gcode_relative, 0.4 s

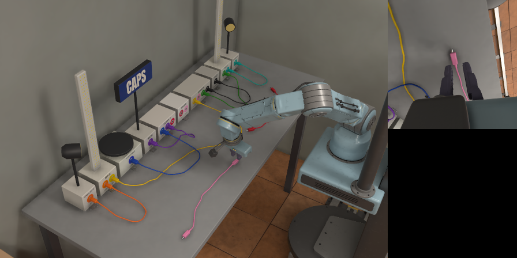R 413 325 54, -4 -23 -97, -98 19 0, 19. Base. Camera -159 1543 1286, 41 -65 -64, -84 -54 1

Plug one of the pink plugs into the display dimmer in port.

G91 G1 X2.2 Y-1.2 Z-9.9 A0.0 B0.0 C0.5 S21.7
